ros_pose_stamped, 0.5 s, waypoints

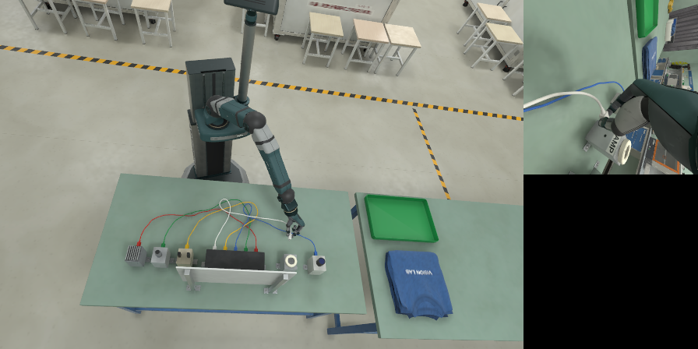R 742 217 912, 48 -40 -78, 38 90 -23, 1, tips 18 35 124, 16 58 126, 6 45 62. Base. Camera 1079 -236 2248, -45 26 -85, 29 95 14
pose: {position: {x: 0.7418, y: 0.2165, z: 0.9124}, orientation: {x: 0.154, y: 0.930, z: -0.169, w: 0.286}}
gripper: {position: 0.0014}
thumb: {thumb_x: 0.0179, thumb_y: 0.0353, thumb_z: 0.1240}
index: {index_x: 0.0157, index_y: 0.0581, index_z: 0.1259}
middle: {middle_x: 0.0063, middle_y: 0.0452, middle_z: 0.0622}
base: {forward: 0.0000, left: 0.0000, turn_left: 0.000}

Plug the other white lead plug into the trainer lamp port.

pose: {position: {x: 0.7797, y: 0.2159, z: 0.8864}, orientation: {x: 0.148, y: 0.929, z: -0.176, w: 0.290}}
gripper: {position: 0.0000}
thumb: {thumb_x: 0.0212, thumb_y: 0.0692, thumb_z: 0.1068}
index: {index_x: 0.0231, index_y: 0.0231, index_z: 0.1069}
middle: {middle_x: 0.0063, middle_y: 0.0453, middle_z: 0.0622}
